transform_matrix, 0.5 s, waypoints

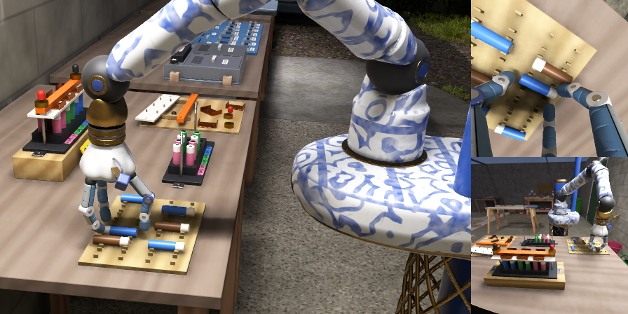R 541 195 39, 1 -2 -100, 100 1 1, 53, tips 0 -61 146, 18 10 147, -18 10 147. Base. Camera 269 1100 557, 6 -92 -39, -99 -9 5
matrix: -0.009 1.000 0.014 0.541 1.000 0.009 -0.017 0.195 -0.017 0.014 -1.000 0.039; gripper: 0.053; thumb: 0.000 -0.061 0.146; index: 0.018 0.010 0.147; middle: -0.018 0.010 0.147
base: 0.000 0.000 0.000

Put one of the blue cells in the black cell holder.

matrix: -0.009 1.000 0.001 0.575 1.000 0.009 -0.019 0.195 -0.019 0.001 -1.000 0.036; index: 0.019 0.011 0.147; middle: -0.019 0.010 0.148
